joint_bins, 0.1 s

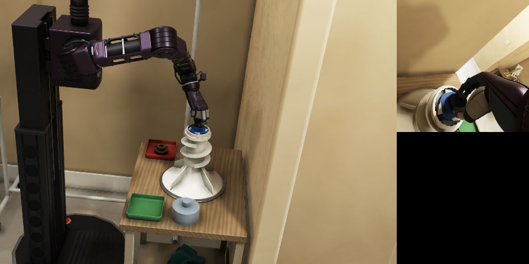R joints 113 9 -133 102 -97 77 -37, 501 -63 282, -1 1 -100, 59 -81 -1, 26, tips 12 21 104, 20 59 105, 5 59 105, -8 34 49, -18 33 45. Torso joints 726. Base. Camera 472 -1764 1208, 2 87 -50, 99 4 10

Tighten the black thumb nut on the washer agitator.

127 117 120 109 155 132 140 36 128 128 128 128 128 128 128 128 128 128 128 128 128 128 128 129 128 128 128
